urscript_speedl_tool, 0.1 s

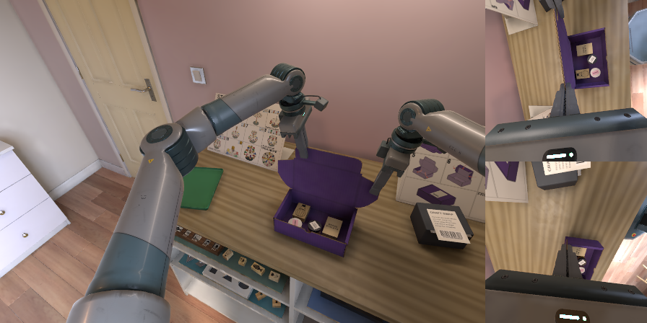R 339 585 554, -16 98 6, -49 -2 -87, 2. L 145 507 657, 23 97 7, -48 17 -86, 2. Base. Camera 755, -6 62 78, 99 10 0

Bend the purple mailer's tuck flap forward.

speedl(in_tool([0.000, 0.000, 0.000, 0.00, 0.00, 0.00]), a=5) # right
rq_move(255) # right
speedl(in_tool([-0.002, 0.023, 0.003, 0.68, -0.01, 0.11]), a=5) # left
rq_move(254) # left
set_base([0.000, 0.000, 0.00])
